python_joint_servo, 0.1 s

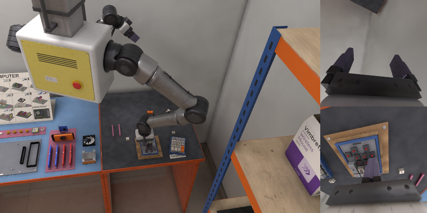R joints 6 59 -86 113 11 -55 58, 111 -293 45, 0 1 -100, -41 91 0, 0. L joints 45 -4 -45 115 30 -102 17, 456 -119 517, 42 -53 -74, 78 62 -1, 94. Torso joints 591. Base. Camera -838 -524 1298, 71 12 -70, 23 -97 7
right.servo_j([0.112, 1.024, -1.508, 1.970, 0.200, -0.952, 1.004])
right.gripper.move(0.000)
left.servo_j([0.785, -0.077, -0.786, 2.006, 0.526, -1.777, 0.302])
left.gripper.move(0.094)
torso.move(0.591)
base.move(0.000, 0.000, 0.000)

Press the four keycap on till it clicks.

right.servo_j([0.112, 1.006, -1.509, 1.937, 0.201, -0.941, 1.002])
left.servo_j([0.789, -0.077, -0.783, 2.008, 0.529, -1.783, 0.302])
torso.move(0.589)
